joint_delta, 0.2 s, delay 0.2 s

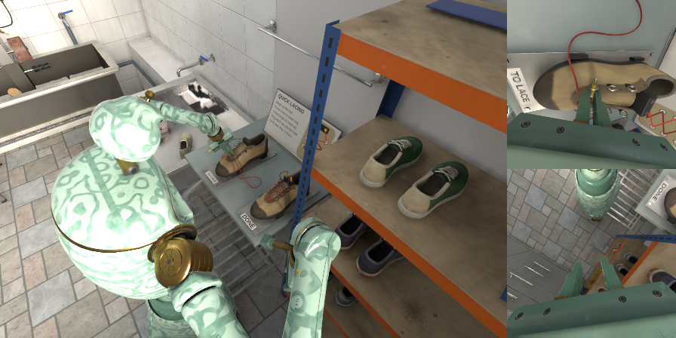R joints 124 96 -91 132 -126 151 -154, 236 -422 288, -12 12 -99, 71 71 0, 34. L joints 65 60 -75 114 81 -74 -26, 469 224 84, 35 -16 -92, 90 -19 38, 7. Torso joints 337. Base. Camera 29 -574 974, 39 54 -74, 80 -60 -2

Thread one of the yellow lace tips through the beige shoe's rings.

R501499498499506496503500 L498502501495501507491493 B500500500
